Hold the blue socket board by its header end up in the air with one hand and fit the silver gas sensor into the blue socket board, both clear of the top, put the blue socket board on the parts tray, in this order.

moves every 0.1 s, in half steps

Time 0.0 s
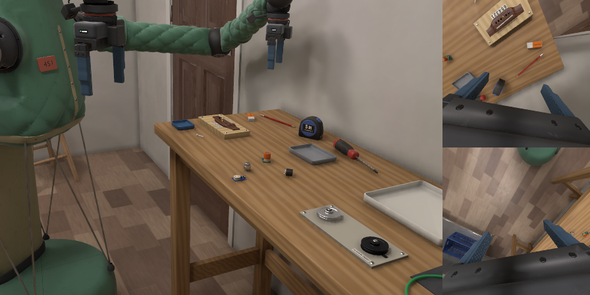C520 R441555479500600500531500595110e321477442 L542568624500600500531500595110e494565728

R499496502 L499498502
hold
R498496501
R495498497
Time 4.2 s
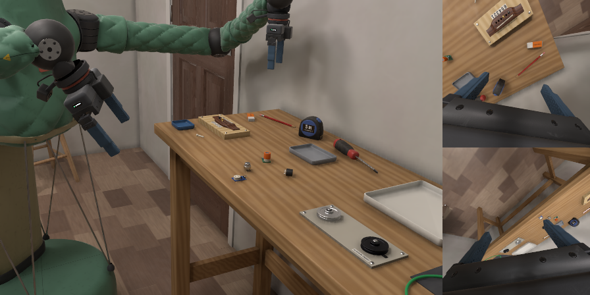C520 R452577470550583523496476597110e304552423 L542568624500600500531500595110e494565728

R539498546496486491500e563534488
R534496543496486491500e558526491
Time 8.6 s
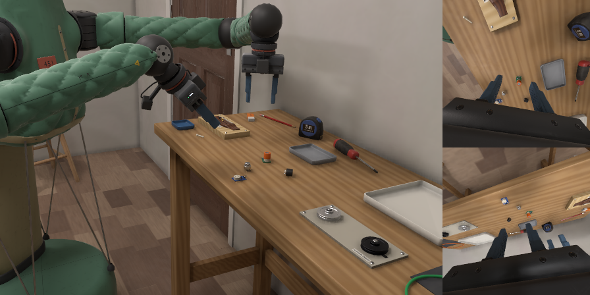C520 R496583516560575528461496592040e365564424 L526584561499600499599500485057e507550685

L470530394498572501500
L470534394498572501492
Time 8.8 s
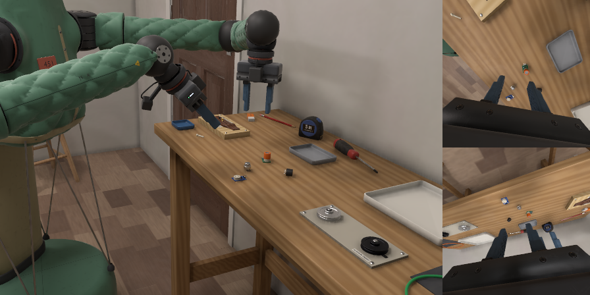C520 R496583516560575528461497592040e365563424 L523587550499600499592501460048e507552675

R497496505 L469542390498572501500
L472544394498568499500
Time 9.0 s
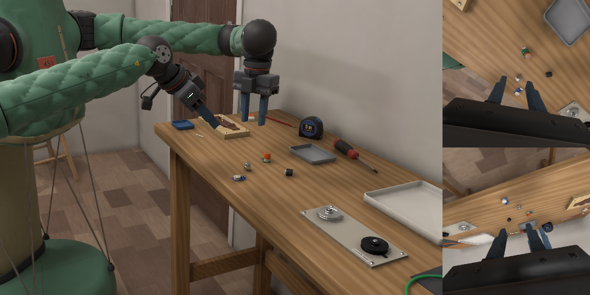C520 R496583516560575528461497592040e365563424 L520592538498600499578501437040e507554663

L471552398498568501500e487522396
L475558411498560501500
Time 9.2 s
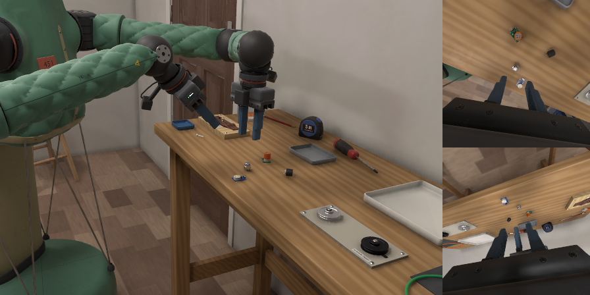C520 R496583516560575528461497592040e365564424 L518598526497600499559501420040e506556652

L482566439498542499500
L489570466498524499500
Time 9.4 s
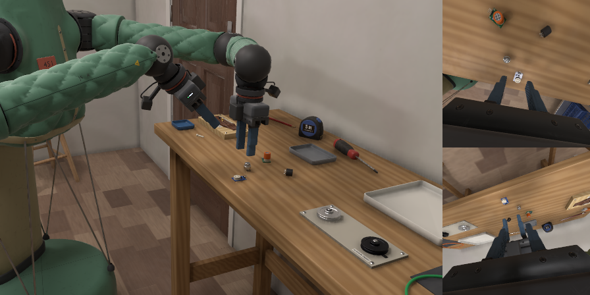C520 R495583516560575528461496592040e366564424 L515605519497600499545501411040e505559645

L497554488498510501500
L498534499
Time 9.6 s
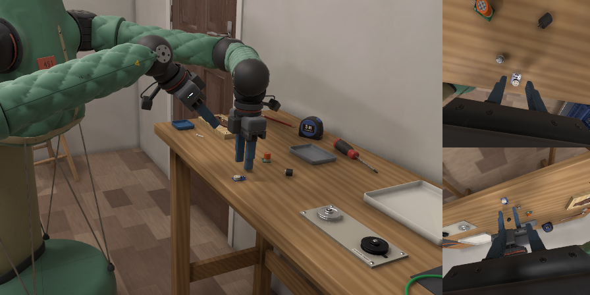C520 R496583516560575528461497592040e366563424 L515612517496600499541501409040e504563643

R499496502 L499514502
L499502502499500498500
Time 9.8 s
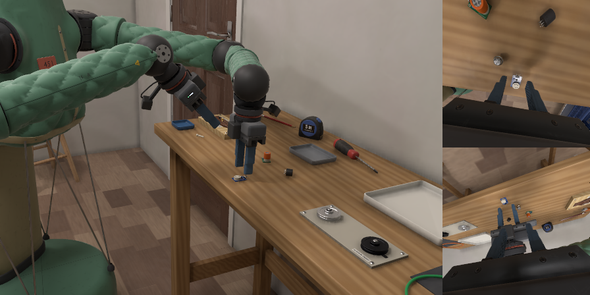C520 R496583516560575528461497592040e366563424 L515614517496600499540500409040e504564643

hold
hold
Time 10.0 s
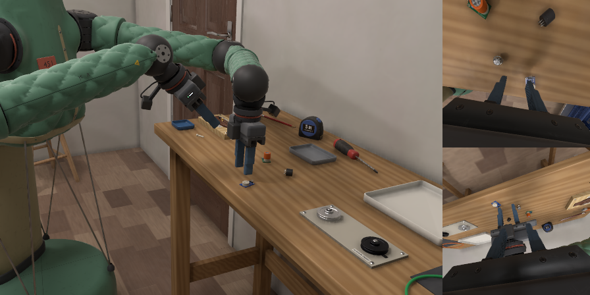C520 R495583516560575528461497592040e365563424 L515614517497600499540500408040e504564643

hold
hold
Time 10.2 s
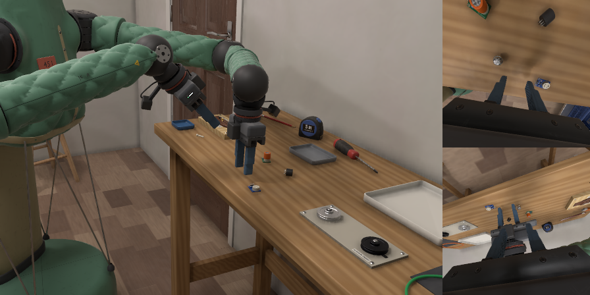C520 R496583516560575528461497592040e366563424 L515614517497600499540500408040e504564643

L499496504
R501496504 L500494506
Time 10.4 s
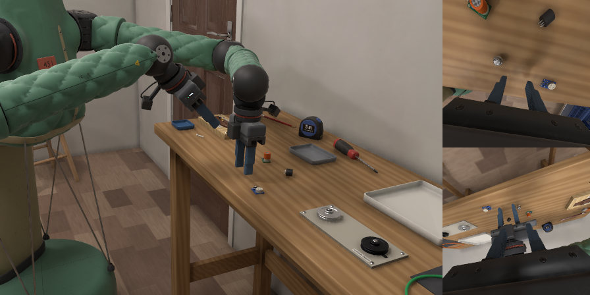C520 R496583516560575528461497592040e366564424 L515614517497600499540500408040e504564644

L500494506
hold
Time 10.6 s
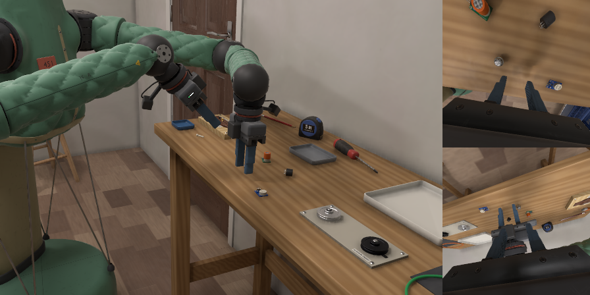C520 R496583516560575528461497592040e366564424 L515613517497600499540500409040e504564644

hold
L499494502
L499486502
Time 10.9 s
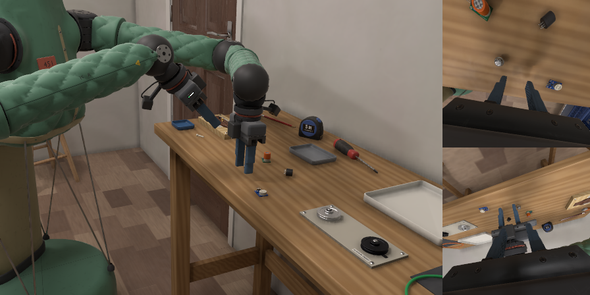C520 R496583516560575528461497592040e366564424 L515613517497600499540500409040e504564644

R499498504498500501500 L499476504499500502500
R502500501499506502500 L501464510495500512500
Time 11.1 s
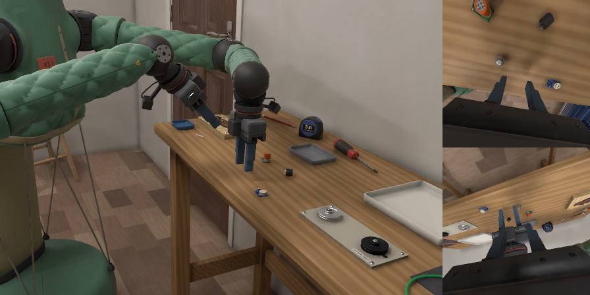C520 R496583516560575528461497592040e366564424 L515611517496600499540500408040e504563644

R506502498497514505500 L505458519490502523500
R515506494496526509500 L510468530483502539500e501534529
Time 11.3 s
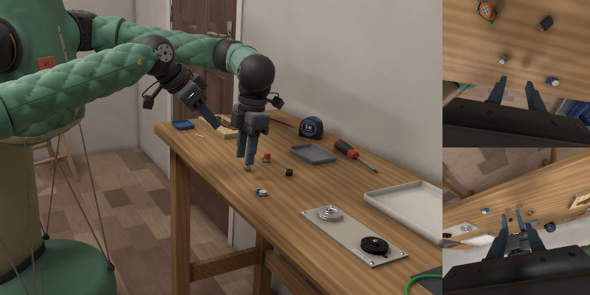C520 R497583515560576524466497594040e368563425 L516607519489599495540500408040e505564647

R522510490496538516500 L513482542478502551500e499556537
R531516484495552522500 L514496546475502556500e494574541
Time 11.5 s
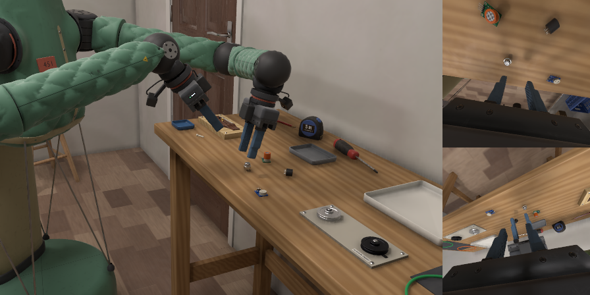C520 R499585514558580515479497598040e373563426 L517605523471595488539500408040e505569652

R538520480496562526500 L513504542475502556500
R541524477499570529500 L509514535480502549500
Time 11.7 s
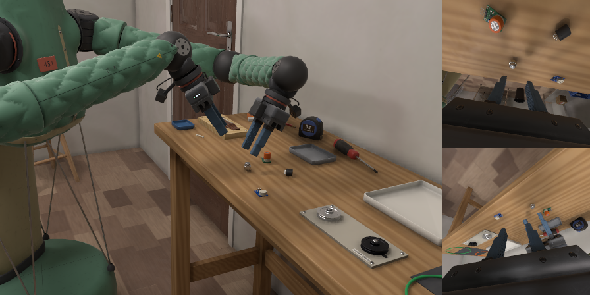C520 R503587512552585502501497600040e382563429 L519605527452586480538500408040e504577657

R541526475502574531500 L505524528485502537500
R540526473506576531500e594500544 L500526516491502521500
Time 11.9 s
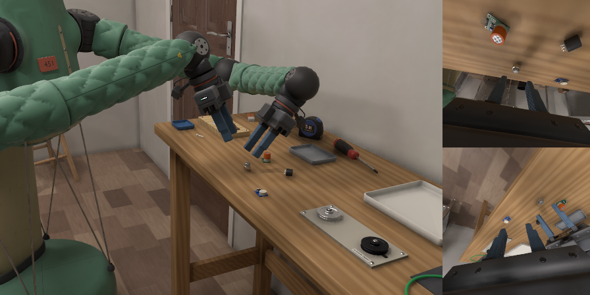C520 R508590509541591491528497596040e391563433 L520608530441577476538500407040e503584659

R541526475512576530500 L498522507
R541530475515574527500
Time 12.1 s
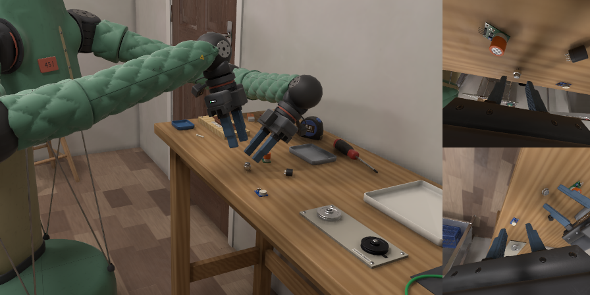C520 R512594506527595485554498584040e400563437 L520611531438574475537500407040e502587660

R543536474519574524500
R543546474522574521500e556530539 L499498502
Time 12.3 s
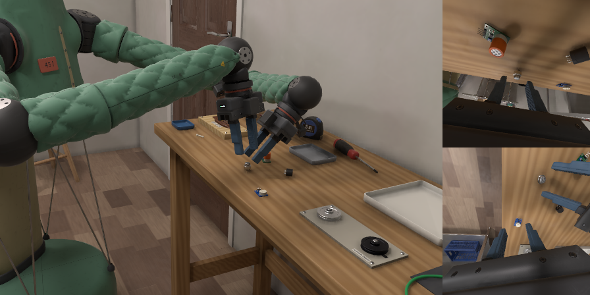C520 R517598503514598486574499567040e406565441 L520611531438574475537500407040e502587660

R540552477523568517500
R527554485517550510500
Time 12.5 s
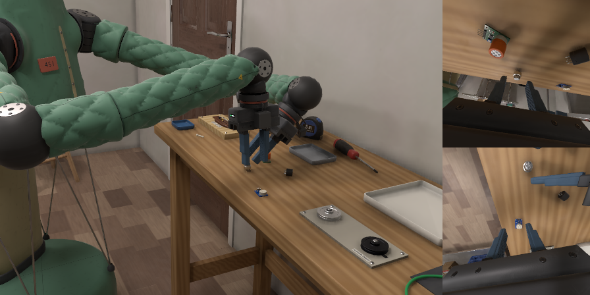C520 R522603500505600492589499546040e410568444 L520612531438574475537500407040e502587660

R516558492510532506500
R506544498504514501500
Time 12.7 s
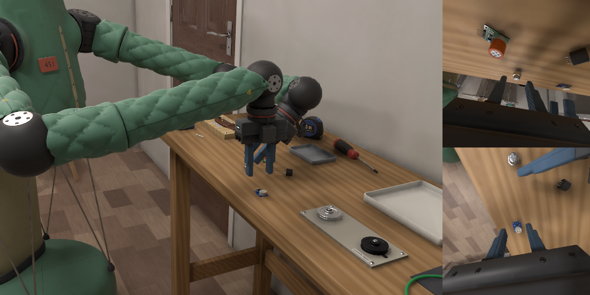C520 R524610499501600496594500534040e411572445 L520612531438574475537500407040e502587660

R500528500
R499510502
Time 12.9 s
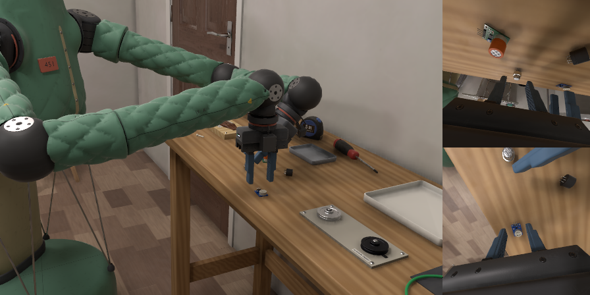C520 R524614499501600497595500532040e410574446 L520612531438574475537500407040e502587660

hold
R499498502
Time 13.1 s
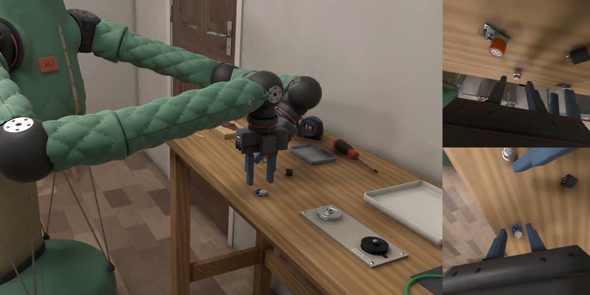C520 R524614499501600497595500532040e410574446 L520611531438574475537500407040e502587660

hold
hold
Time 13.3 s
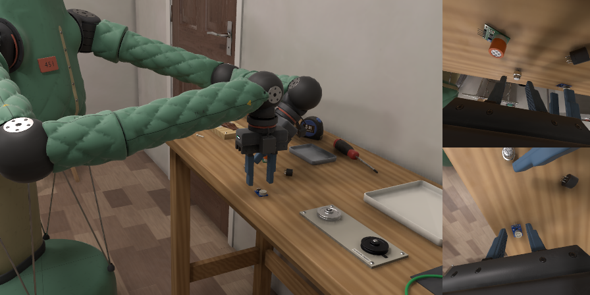C520 R524614499502600497595500532040e410574445 L520612531438574475537500407040e502587660

hold
hold
R498496501 L498496501
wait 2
R499496502
hold
R499498502500500500497 L496500501500500500497
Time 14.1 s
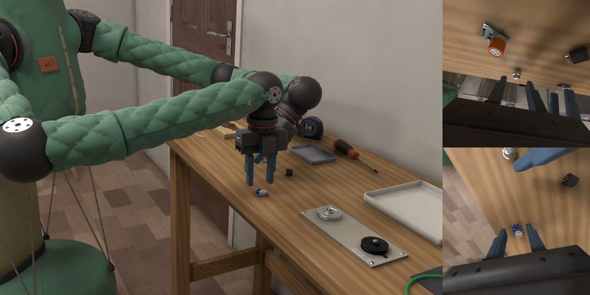C520 R524614499502600497595500532040e410574445 L520612531438574475537500407040e502587659

R499502502 L494504502500502500500
R499510502498500501492 L494512500
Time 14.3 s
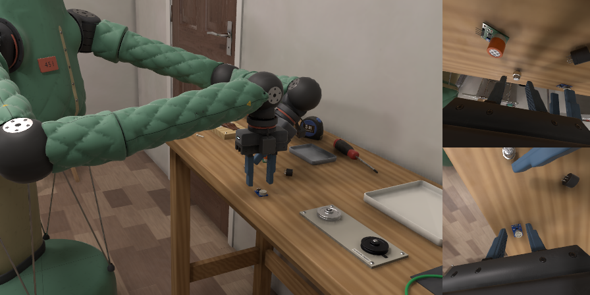C520 R524615499502600497595500532037e410574445 L519612531438574475537500407039e502587659

R499518502 L494522500500504500493
R499520502500500500500 L494524502e495510483
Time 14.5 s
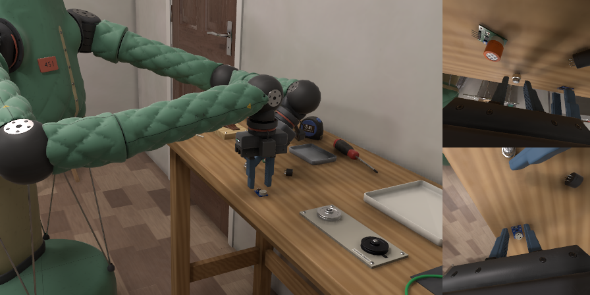C520 R524617499501600496595500532032e410575446 L519615530438574476536500407032e502588659

R498514501 L496518501
R499504502 L499506502
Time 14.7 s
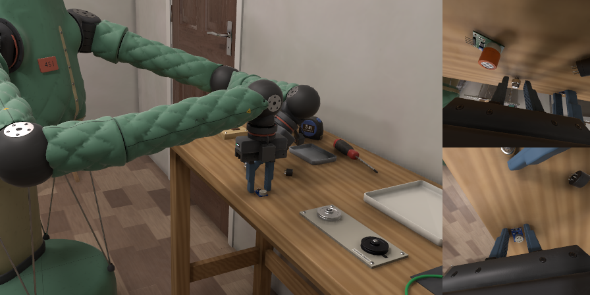C520 R524619499501600497595500532032e410576446 L518617530437574476535500406032e501589659

R499498502
L499498504
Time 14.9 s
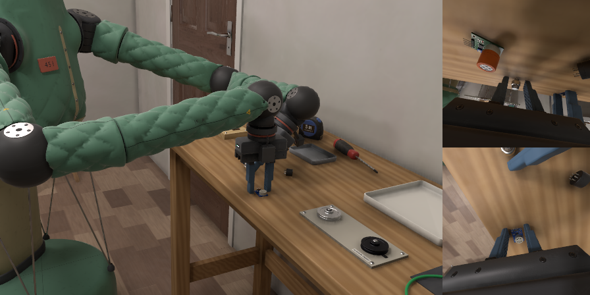C520 R524619499501600497595500532032e410576446 L518618530437574476535500406032e501589659

R501496502500500500468 L499498502500500500468
hold
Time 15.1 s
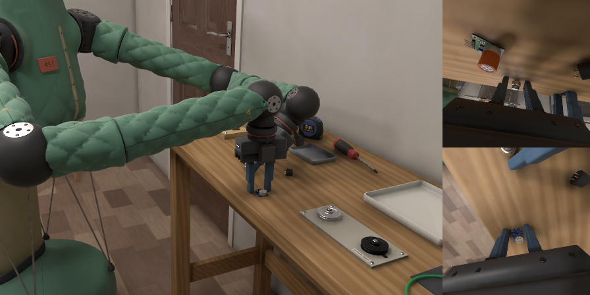C520 R524619499501600497595500532032e410576446 L518618530437574477535500406032e501589659

hold
hold
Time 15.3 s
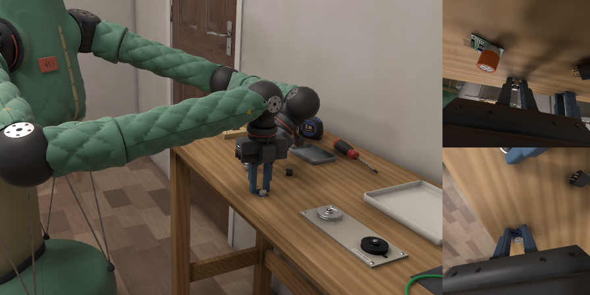C520 R524619499501600497595500532021e410576446 L518618530437574477535500406018e501589659

hold
hold
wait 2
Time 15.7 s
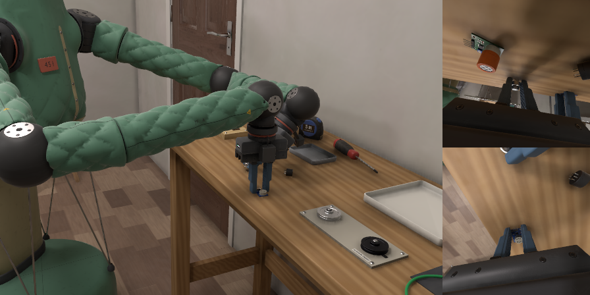C520 R524619499501600497595500532021e410576446 L518618530437574477535500406018e501589659

R499486502 L499490502
R499470502500498500500 L499480502
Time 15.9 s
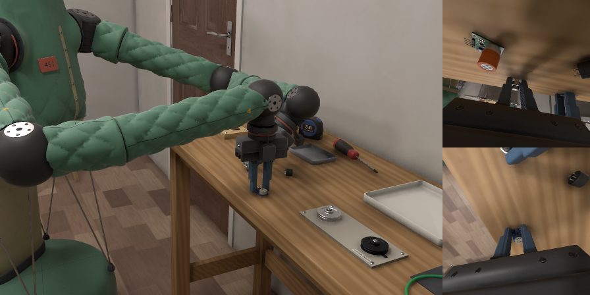C520 R524618499501600497595500532021e410576446 L518617530437574477535500406018e501589659

R499446504500486500500e516478506 L499466502
R500432508500470500500e520466507 L499452502500498500500
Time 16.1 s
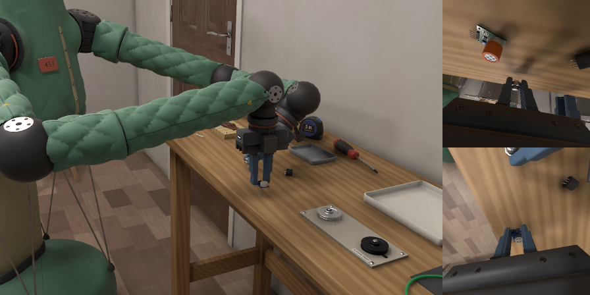C520 R524612499501600497592500539021e410574445 L518613530437574477535500406018e502588659

R504430515500442500500 L501436504500490500500
R507438521500416500500 L503424503500480500500
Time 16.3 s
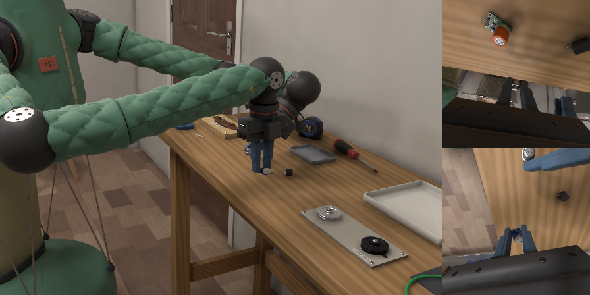C520 R525605501502600497580500560021e411569445 L519606530439575474540500408018e502585660

R508450523500404500500 L507420504498466501500e508476529
R509456525500400500500 L510422508498452501500
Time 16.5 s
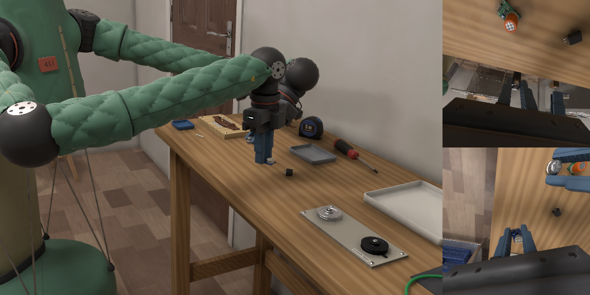C520 R526601503503600499553500585021e413567446 L520598531443575465553500415018e503582663

R507462525498400501500 L513430511500442500500
R507466525498400501500e525482516 L513442509500440500500
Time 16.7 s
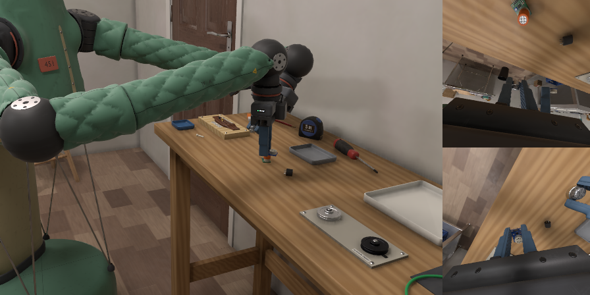C520 R527597505503600499520500598021e415565447 L521592531452575454570500428018e504580671

R508470523500400500500e522482515 L514448507498440501500
R509472520500400500500e523488517 L514454507498438501500
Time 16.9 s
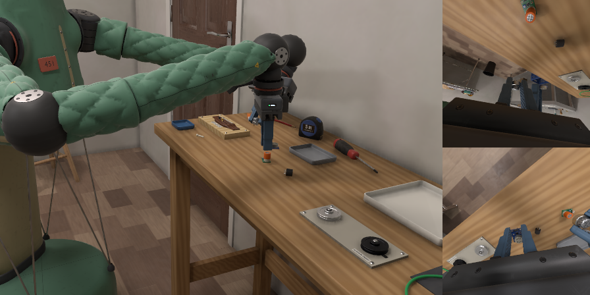C520 R528594507503600500483500599021e416562448 L523587532464575444584500446018e504578677

R508474523500400500500e525490518 L512458507498438501500
R508474523500400500500e526492520 L514460505500438500500
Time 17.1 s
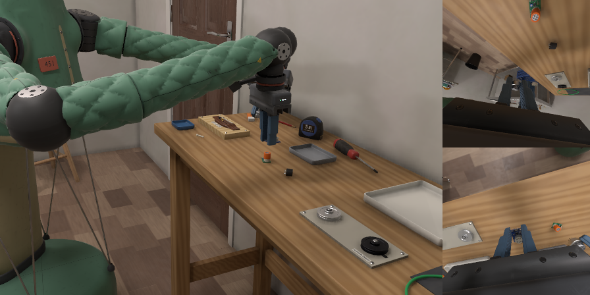C520 R529592510503600502449500586021e417560449 L524583532477574437594500466018e505575683

R508474523500398500500e528490522 L515462500500438500500
R509474525500398500500 L515462496500438500500
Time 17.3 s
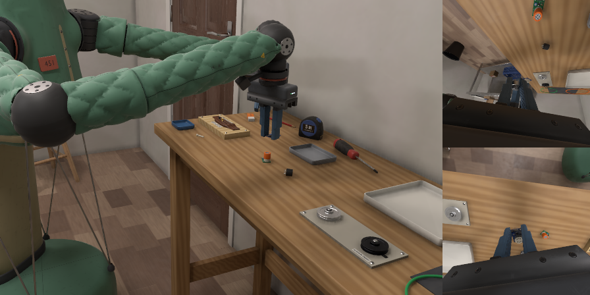C520 R530589512502600503421500561021e419558450 L526579532492575434599500488018e505571687

R506478523500400500500 L515474488500440500500
R508478523500402500500 L516480475498448501500
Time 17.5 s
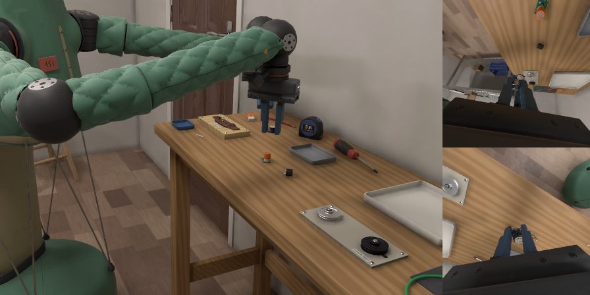C520 R530587514501600503404500529021e421558452 L528576530506574434600500510018e505568688

R507480519500414500500 L514496465500466500500
R504482515500430500500e522492519 L509510463500484500500e505496455
